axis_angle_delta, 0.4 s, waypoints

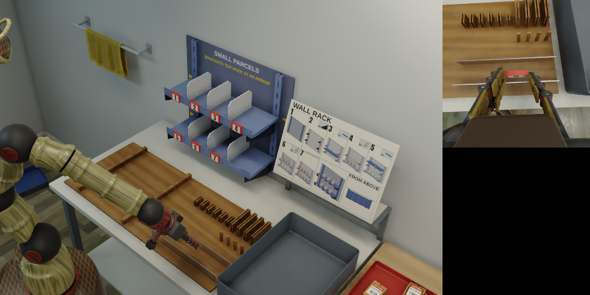R 485 -124 132, 48 21 -85, 41 -91 0, 49. Camera 92 -1260 1425, 33 73 -60, 91 -41 1

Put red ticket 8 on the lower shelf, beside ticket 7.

position: 11.2 11.7 2.4; rotation: 0.75 -0.46 0.47 0.3; gripper: 3.8
